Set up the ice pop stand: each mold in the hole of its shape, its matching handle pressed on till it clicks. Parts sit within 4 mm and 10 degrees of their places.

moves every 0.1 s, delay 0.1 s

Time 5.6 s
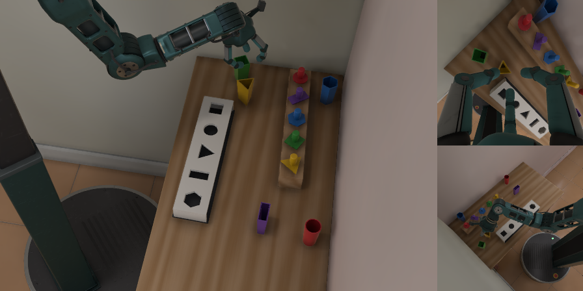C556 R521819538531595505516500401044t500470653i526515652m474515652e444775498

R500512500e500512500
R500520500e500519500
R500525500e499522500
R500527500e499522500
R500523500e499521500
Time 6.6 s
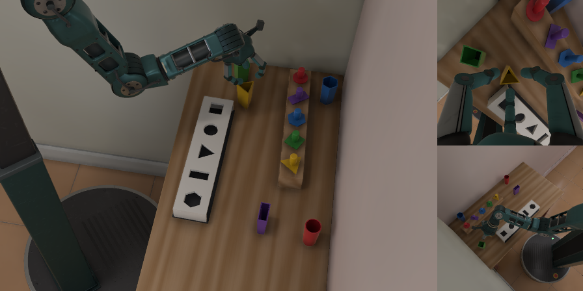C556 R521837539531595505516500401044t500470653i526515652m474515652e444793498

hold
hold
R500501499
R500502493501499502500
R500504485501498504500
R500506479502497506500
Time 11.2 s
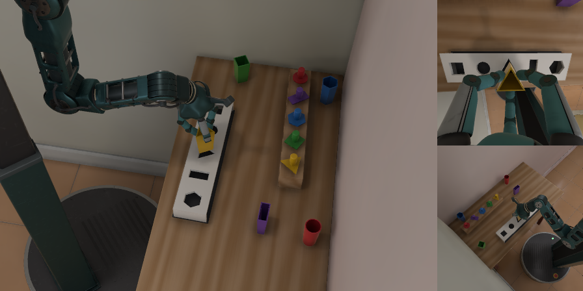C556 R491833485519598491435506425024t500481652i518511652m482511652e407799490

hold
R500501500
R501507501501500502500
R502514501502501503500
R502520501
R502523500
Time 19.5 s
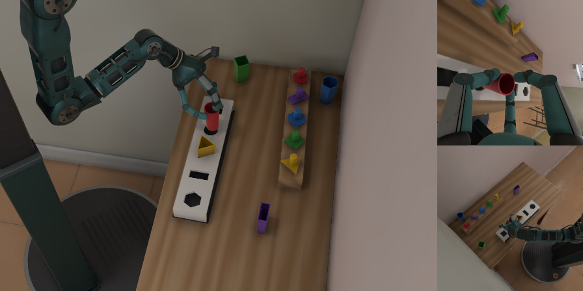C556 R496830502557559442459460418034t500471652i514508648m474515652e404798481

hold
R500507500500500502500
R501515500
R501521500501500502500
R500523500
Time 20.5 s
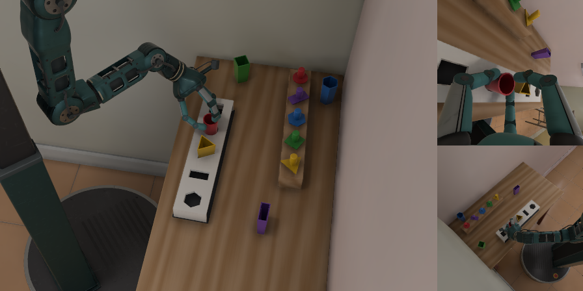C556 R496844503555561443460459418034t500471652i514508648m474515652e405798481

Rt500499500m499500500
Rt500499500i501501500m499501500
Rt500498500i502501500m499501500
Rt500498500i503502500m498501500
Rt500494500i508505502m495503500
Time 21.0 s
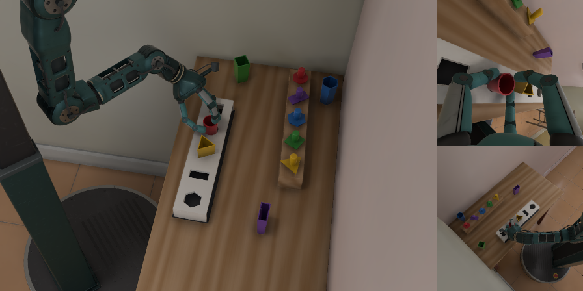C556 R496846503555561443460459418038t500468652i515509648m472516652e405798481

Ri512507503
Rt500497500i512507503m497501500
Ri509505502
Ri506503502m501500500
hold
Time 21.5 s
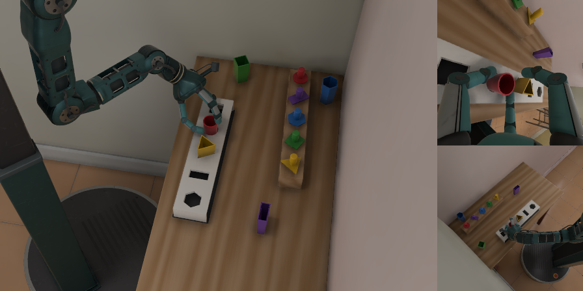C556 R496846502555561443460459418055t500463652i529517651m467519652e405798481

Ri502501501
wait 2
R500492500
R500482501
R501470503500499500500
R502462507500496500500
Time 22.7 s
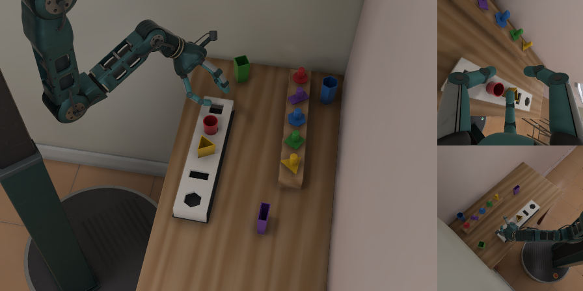C556 R501826514567560456479459411057t500463652i532518653m468518652e408799483

R512502532500482500500
R512505531500481500500
R513506531500481500500
R512507531501481500500
R512507531501481499500
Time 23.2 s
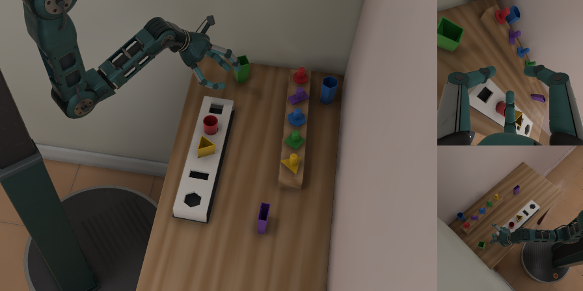C556 R508828532578560481509459409058t500462652i532519653m468518652e412799487

R513508531500481499500m499500500
R513508531500482500500
R513508531501482500500
R513509531501481500500
R512511530500482500500
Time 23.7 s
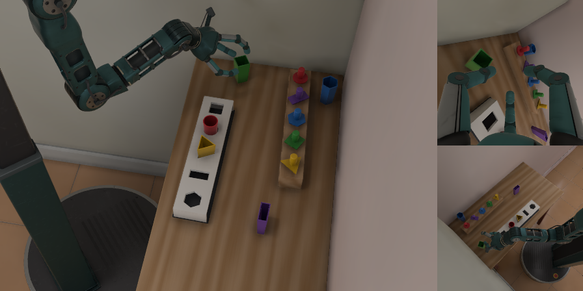C556 R514832549580559508538460417058t500462652i532519653m468519652e420799492

R511512528500484500500
R508512520500488500500
R505510512500493500500
R502505505500497500500
hold
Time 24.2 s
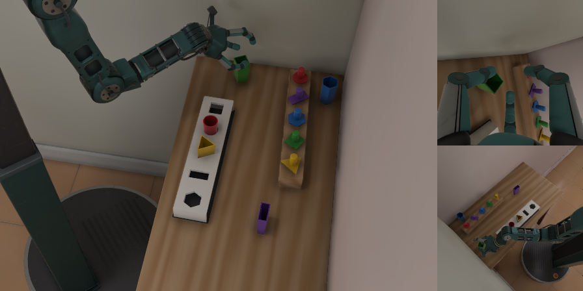C556 R519838561577559525555459427058t500462652i532519653m467519652e428797497

hold
hold
R500507500
R500515500
R500519500
R500518499t500502500i497499500m502499500
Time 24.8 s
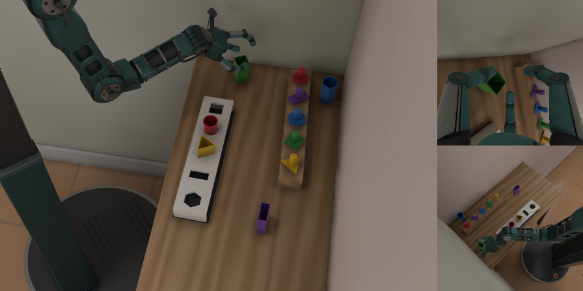C556 R519841561577559525555459427058t500462652i532519653m467519652e429797498

R500515499t500508500i493496500m507496500
R500512500t500511500i490494500m510494500
Rt500505500i496498500m504498500
R500502500t500503499i494497498m505497498
Rt500506497i492495496m509495496
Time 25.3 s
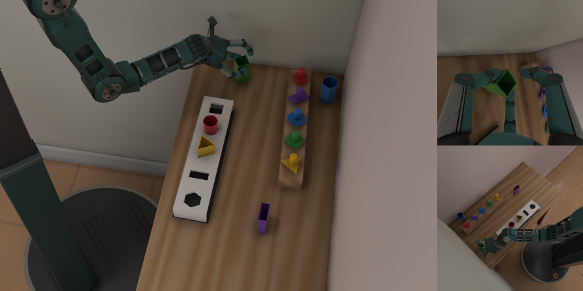C556 R519848561577559525555459427042t500471652i524514653m474515653e429797498

Rt500509497i489493495m512493495
R500499500
R500492500t500509497m511493496
R499484499
R496474492500503500500t500509497
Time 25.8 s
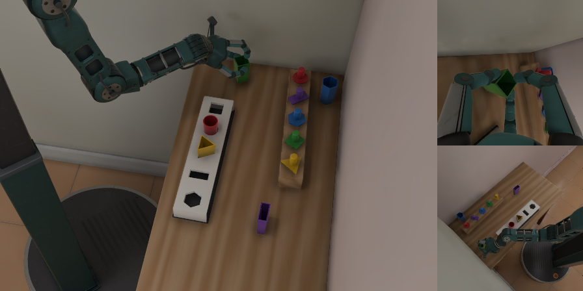C556 R519847561577559525555459427032t500471652i514508648m475514651e429797498

R492468484500506500500
R486470473500510500500
R482476465500514500500
R480483460500517500500
R479489458500518499500
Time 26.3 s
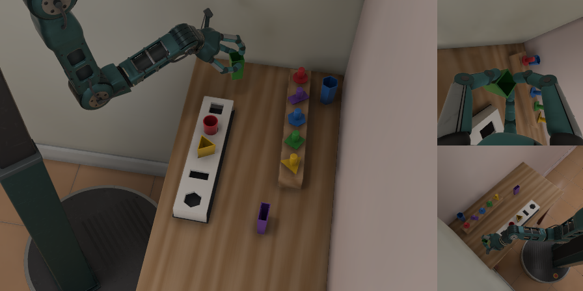C556 R513833550579559515545460420031t500471652i513508647m475514652e420799492

R479493458500517499500
R480495459500517500500
R482498463500515500500
R485501470500513500500
R490504480500508500500
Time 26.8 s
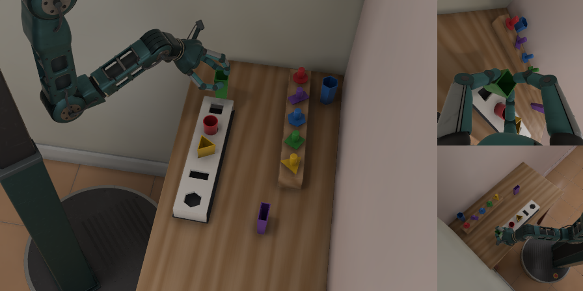C556 R503829528580559491519460410031t500471652i513508647m475514652e405798482

R495506489499504500500
R499505496499502499500
hold
R500500500
hold
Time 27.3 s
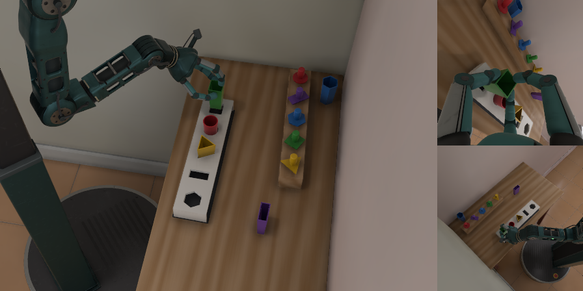C556 R500831522579559484512459409031t500471652i513508647m475514652e401797480

R500501500
R500507500501500501500
R500514500
R500520499501500501500
R500523500
R500522500
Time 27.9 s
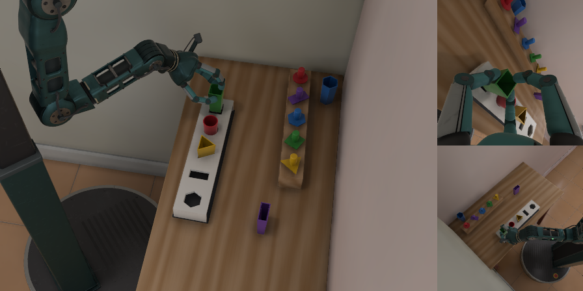C556 R500836522579560484512461409031t500471652i513508647m475514652e400797480

R500520501
R500516500
R499511500t500507498m508494497
R499506500t500502499m503498499
Rt500499500m499500500
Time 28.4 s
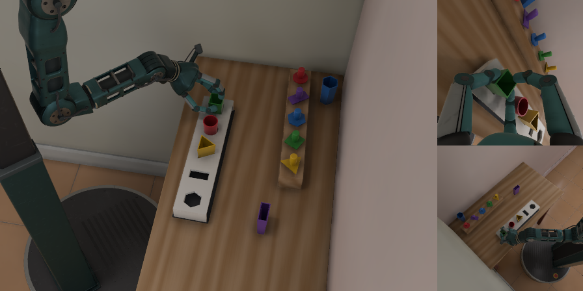C556 R500845522579560485512461409031t500471652i513508647m475514652e401797480

Rt500499500i501501500m499501500
Rt500498500i502501500m498501500
Rt500498500i503502501m498501500
Rt500495500i507504502m496502500
Ri512507503
Rt500498500i512507503
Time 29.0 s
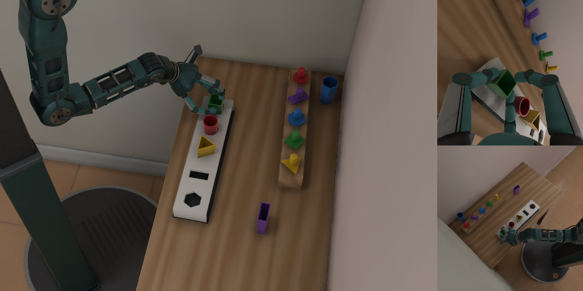C556 R500846522579560485512461409039t500467652i516509648m472516652e401797480

Ri509505503
R501500500i506503502
hold
hold
hold
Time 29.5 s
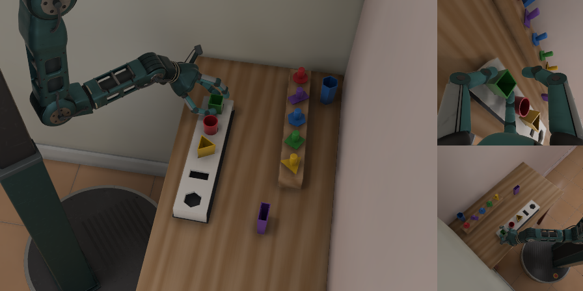C556 R500846522579560485512461409052t500465652i529517652m470517652e401797480

R499492500
R500483500
R502472499
R506466496t500502500i498499500m501499500
R518466490500499501500t500504500i496498500m503498500
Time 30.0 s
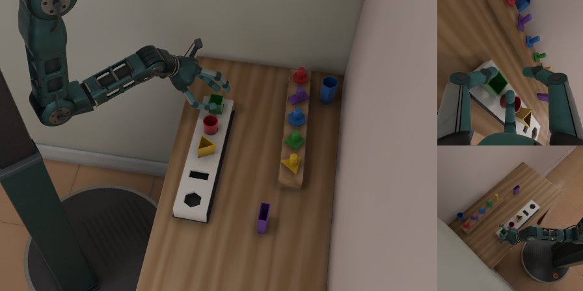C556 R500838521579560485512461409053t500465652i530517652m470517652e400797480

R531473483500498501500
R540485478500498501500t500504501i497498501m503498501
R544497475500498501500t500504501i497498501m503498501
R545502474500497501500m504498500
R545502474500497502500t500503499i496498499m504498499
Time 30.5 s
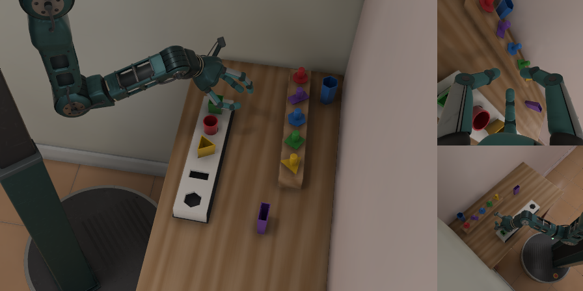C556 R518829511578561488516461409042t500471653i525514653m474515653e411799487

R545502474499498502500t500501500i499499500m502499500
R545502474499498501500
R544503475500498501500
R542503475500498502500
R537505478500498502500
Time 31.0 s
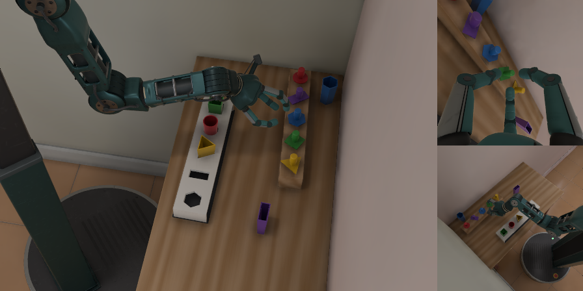C556 R542830498577563491522462410038t500473653i523514653m476514653e433797488

R530507483500498501500
R519509489
R509509495
R502506498
hold
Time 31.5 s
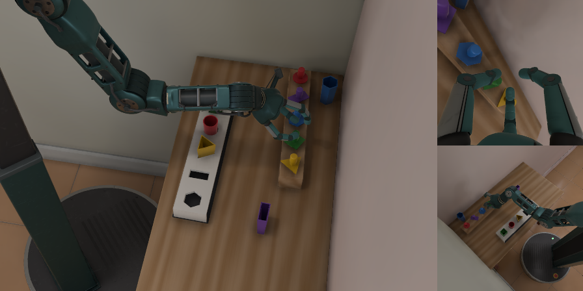C556 R553834491576564493524462411038t500473653i523514653m476514653e448792485

hold
R500500500
R500501500
R500506500
R500512500
R500515501
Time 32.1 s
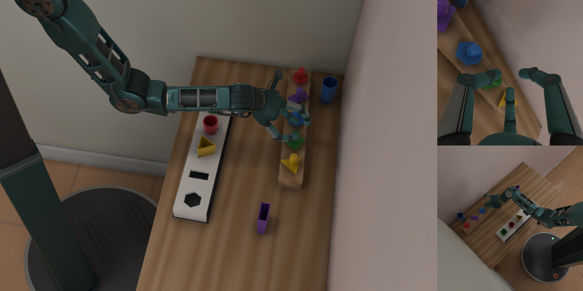C556 R553836491576564493524462411038t500473653i523514653m476514653e448792485

R500516501t500504500i497498500m503498500
R500514500t500509500i492495500m508496500
R500511500t500512500i489494500m511494500
R500506500t500504498i495497498m504497498
R500502500t500507497i491495496m509495496
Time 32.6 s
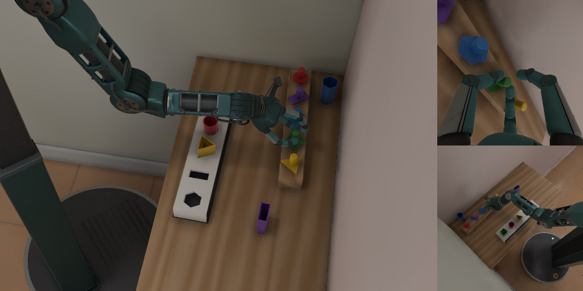C556 R553843491576564493524462411023t500481653i517510653m482510653e448792485

Rt500510495i489494493m513493493
Ri489493494
R500499500t500510496m513492494
R500492500i495497497m513492493
R500483500t500508496i497498498m511493494
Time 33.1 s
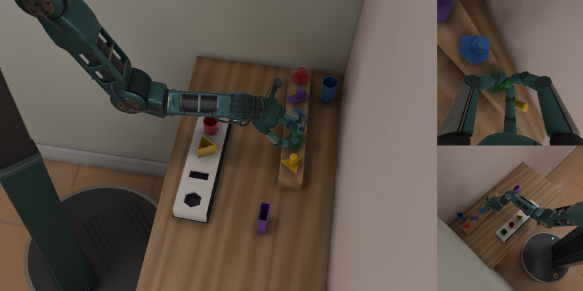C556 R553843491576564493524462411014t500483652i509505649m484509652e448792485

R500473500t500507497i499499500m509494496
R500467500m509494496
R499462501500499500500
R496460502i498499499m509494495
R486460507500496500500i497498498m510493495
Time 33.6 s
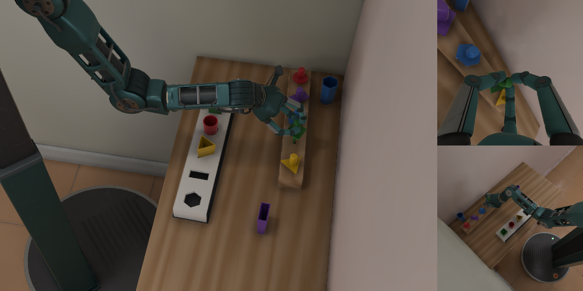C556 R553829491576564494525462411014t500483652i509505650m484509652e448792485

R475463514500493500500t500508496i496497497m511493494
R464472520500491500500t500510496i495497497m512492494
R457483524500490500500i495497497m513491493
R454493526500488500500m513491493
R454500526500488500500t500510495i495497497m513491493
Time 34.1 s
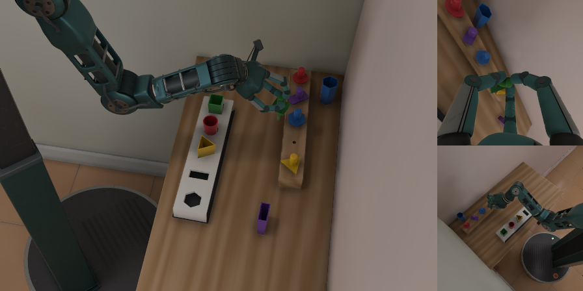C556 R539813499577564503535462415014t500483652i509505649m484509652e440795486

R454504526500488500500m512491493
R454505526500488500500m512491493
R454506526500487500500m512491493
R455506525500488500500m512491493
R460508522500490501500m512490493
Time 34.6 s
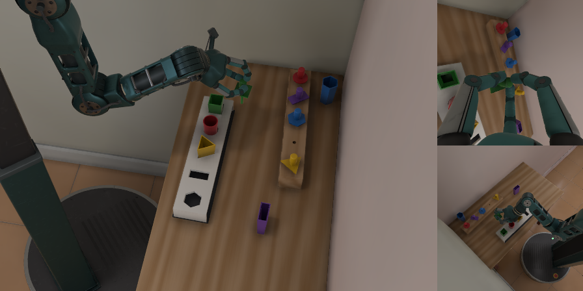C556 R514814513574564519553461425013t500483652i509505649m484509652e421799488

R468509518501491501500m512490493
R479509512501494500500m512490493
R488509507500497500500m512490492
R495506503m512490492
Rm512490493
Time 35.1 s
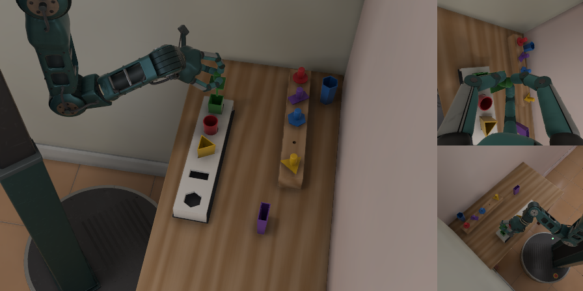C556 R499818522571564529563462432013t500483652i509505649m484509652e408799488

Rm512490493
Rm512490493
Rm512490493
Rm511490493
R500504500m511489493
R500512500501501499500m511489493
R500522501m511489493
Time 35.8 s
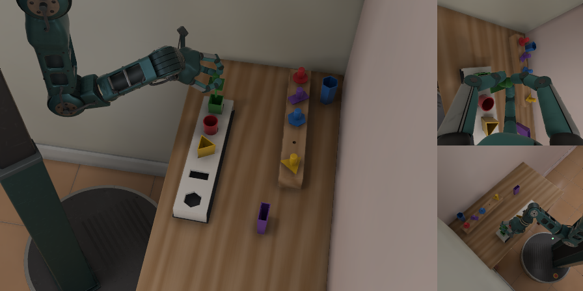C556 R499820522571564529563462432013t500483652i509505649m484509652e408799488

R499530500m511489493
R499530500500501500500m511489493
R500525500m511489493
R500519500m511489493
R500514500m511489493
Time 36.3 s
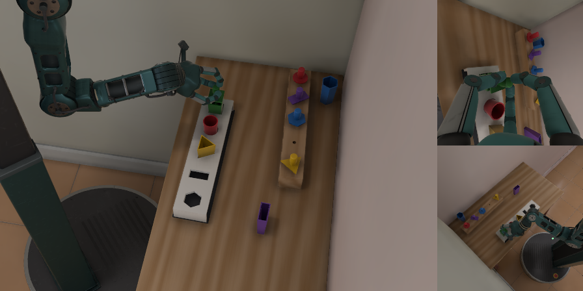C556 R499834522572564528561462431013t500483652i509505649m484509652e403798487

R499512500i496497498m511489493
R499511500m511489493
R498512499m511489493
R498515499t499509496i495497497m511489493
R499516499i493496496
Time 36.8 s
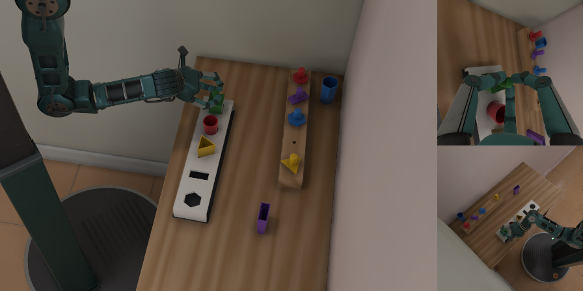C556 R499837522573562529561461431014t500483651i510506649m485509651e403798487

R498516499
hold
hold
R499508500
R500502500t500507497i494497497m509495496
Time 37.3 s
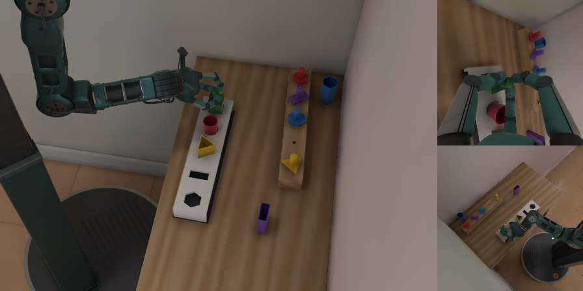C556 R499838522574561529560461431014t500483652i510506649m485509651e402798487

R500501501t500503499i498499499m503498499
Rt500500499i501500500m500500499
R499502500t500499500i502501501m499500500
Rt500498500i502501501m499501500
Rt500498500i503502500m499501500
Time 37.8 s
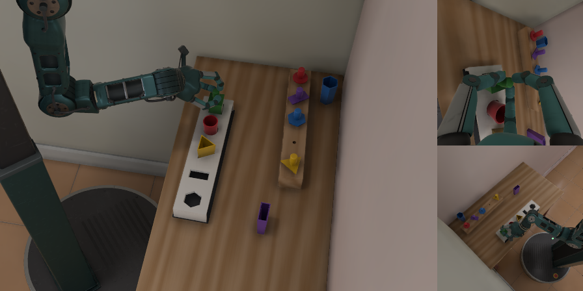C556 R499837522572563528561462431018t500481652i511506649m483510651e403798487

Rt500494500i507504501m495503500
Rt500494500i510506501m493504500
Ri509505503m495503501
hold
R500498500
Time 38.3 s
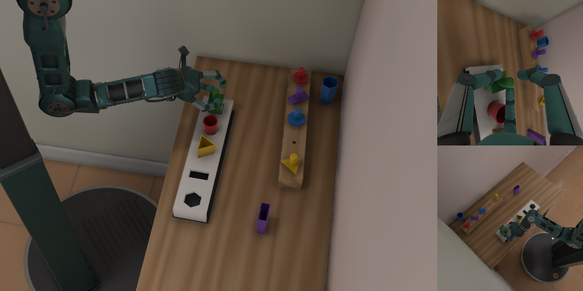C556 R499838522572564528561462431035t500474652i521512651m477513652e403798487

R500492500t500499500
R502485501
R511480504500501500500
R522480509500502500500
R534485515500503500500
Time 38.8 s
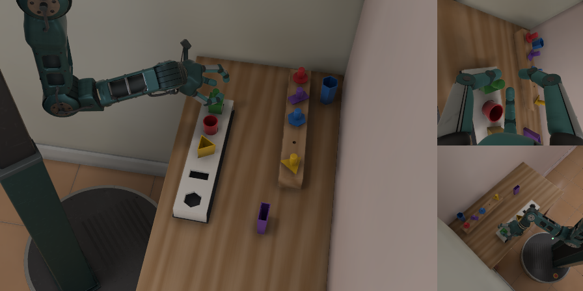C556 R502831523572564528561462430037t500473652i523513652m476514652e405798487

R543492519500504500500
R547496520500505500500
R548497520500505500500
R547498520500505500500
R547499520500505500500
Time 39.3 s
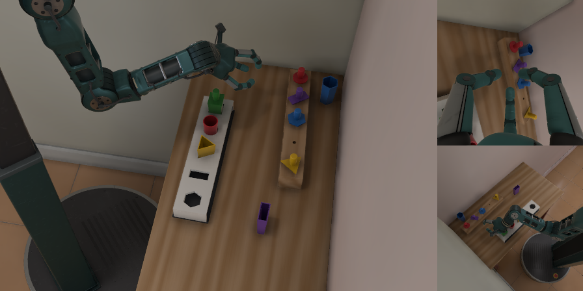C556 R525828533574564522555462426037t500473652i523513652m477514652e427798491

R546500520500505500500
R547501520500504500500
R547503520500504500500
R545505519500505500500
R538509516500504500500
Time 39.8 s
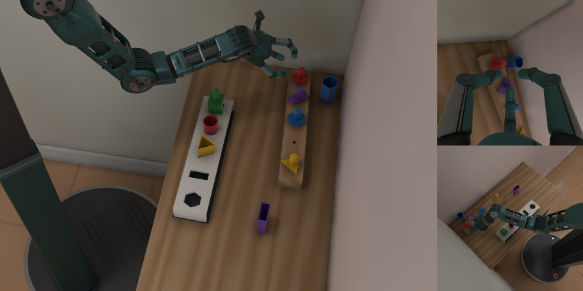C556 R550828543575564515548462421037t500473652i523513652m477514652e450790500

R529513512500503500500
R517514507
R507511503
R502506501500500500500
hold
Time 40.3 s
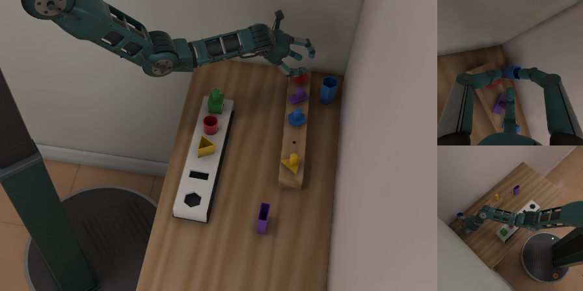C556 R561834548576564512545461419037t500473652i523513652m477514652e463781505

R500500500
hold
R500502500
R500507500
R500512500
R500516500
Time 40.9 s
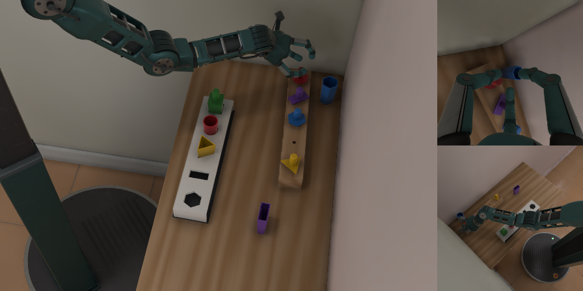C556 R561835548576564512545461419037t500473652i523513652m477514652e464781505

R500516500t500502500i498499500m502499500
R500514500t500507500i493496500m507496500
R500511500t500511500i490494500m510494500
R499506500t500508501i494496500m507496500
Rt500503499i495497498m505497498
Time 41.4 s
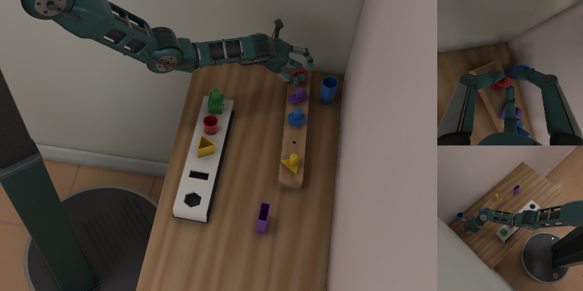C556 R562843548576564512545461419024t500480652i517510653m482511653e466779506

Rt500505497i492495495m509495495
Rt500509495i488493493m514492492
Rm512493493
Rt500510496m513493494
R500495500t500507497i498499499m508495496
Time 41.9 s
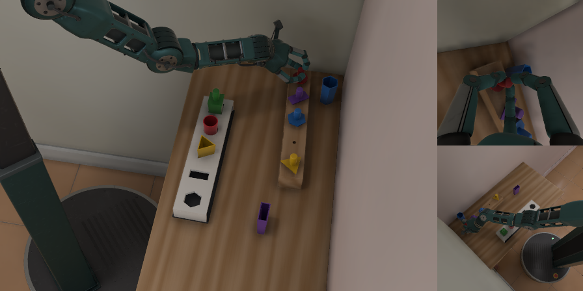C556 R561843548576564512545461419014t500482652i509505649m485509652e466779506

R500487500
R501477500
R501469500m509494496
R499463499
R496459497
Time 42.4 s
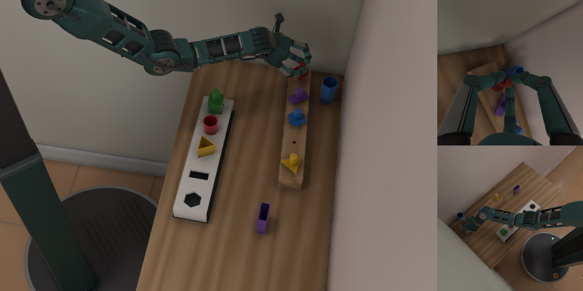C556 R561835548576564512545462419014t500482652i509505649m484509652e464781505

R488459492
R476463484500499500500t500509496i496497498m510493494
R465470476t500510496i494496497m512492494
R459480471500498500500t500510495m512491493
R455490470500498500500m512491493
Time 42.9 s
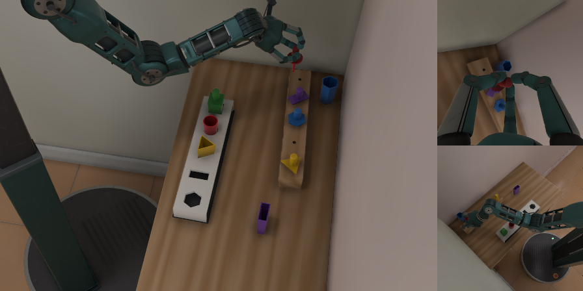C556 R552815541576564513546462420014t500482652i509505649m485509652e455787501

R455496469500498500500m512491493
R454500469500498500500m512491494
R454503469500498500500i495496497m512491494
R454504468500498500500i495496497m512491494
R454504468500498500500i495496497m512491493
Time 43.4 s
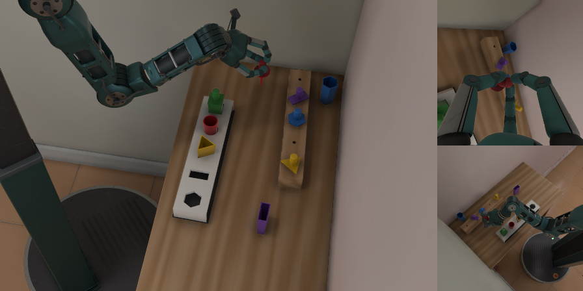C556 R528812525575564516549462422014t500482652i509505649m485509652e434796492

R454505468500498500500i495496497m512491493
R455507469500498500500i495496497m512491493
R458508471i495496497m511491493
R463509475500499500500i495496497m511491493
R471509481i495496497m511490494
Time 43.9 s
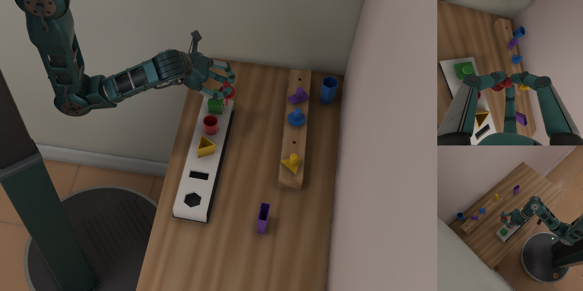C556 R504815509575564518552462423013t500482652i509505649m485509652e410799488

R482509488500499501500i495496497m511490494
R492507494t500509496i497497498m509491495
R498504498t500507497i499498499m507492495
Ri499498499m507492495
Ri499498499m507492496
